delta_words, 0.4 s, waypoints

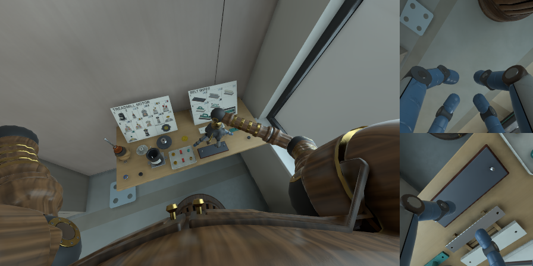R 101 848 463, 1 100 -1, -32 1 95, 52, tips 0 -36 178, 142 0 161, 0 35 178, -142 0 161. L -575 625 -218, 0 100 0, 98 0 18, 40, tips 0 30 179, 30 0 179, 0 -29 179, -30 0 179. Base. Head -10 58. Camera 1799, 0 85 53, 100 0 0

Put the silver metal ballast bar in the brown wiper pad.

R right 8 down 29 away 58 tipaway 1 close 3t500501501i504500496m500497501r496500496 L right 0 open 1t500500500i500500500m500500500r500500500 B500500500
